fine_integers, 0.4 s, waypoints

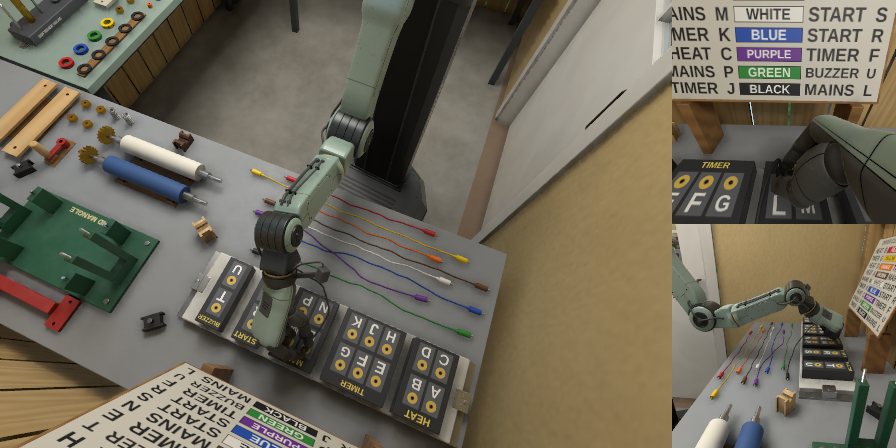R 761 175 85, 4 55 -83, 99 -14 -4, 0, tips 21 46 149, 21 72 151, 9 54 76, -14 52 67. Base. Camera 789 249 852, -36 -19 -91, -50 86 2
76078,17529,8547,-20335,-17353,-5690,0,2098,4620,14851,2114,7156,15055,851,5434,7618,-1381,5156,6720,0,0,0

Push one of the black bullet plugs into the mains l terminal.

75695,17816,6697,-20291,-17340,-5485,46,2556,8679,12762,3022,2994,12853,851,5434,7518,-1383,5160,6711,-6,0,6
